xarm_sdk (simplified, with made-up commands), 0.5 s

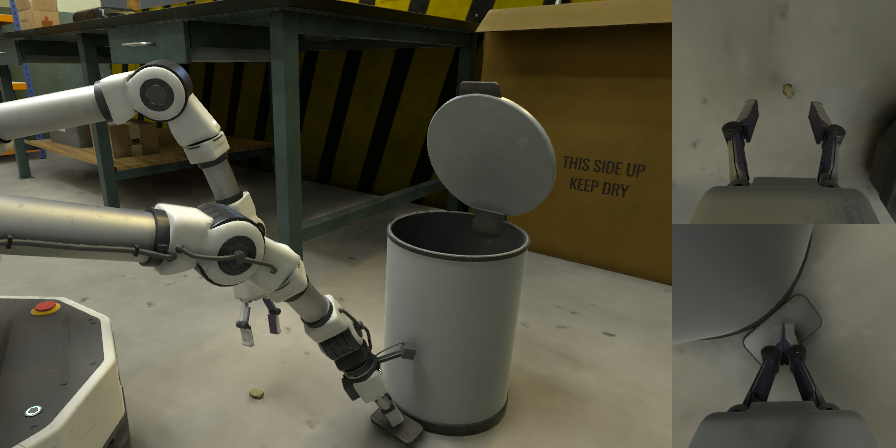R 738 -174 35, 47 -17 -87, -34 -94 0, 0. L 552 54 146, 3 -25 -97, -93 -37 7, 62. Camera 287 -777 679, 45 84 -32, 88 -47 0
right.set_servo_cartesian([737.9, -173.9, 34.6, 179.7, -30.1, -19.8])
right.set_gripper_position(0)
left.set_servo_cartesian([551.9, 53.8, 146.1, 176.1, -13.8, -67.4])
left.set_gripper_position(548)

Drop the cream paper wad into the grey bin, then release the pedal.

right.set_servo_cartesian([737.4, -174.2, 30.5, 179.7, -30.1, -19.8])
right.set_gripper_position(5)
left.set_servo_cartesian([530.3, 57.8, 92.8, 175.8, -10.1, -70.0])
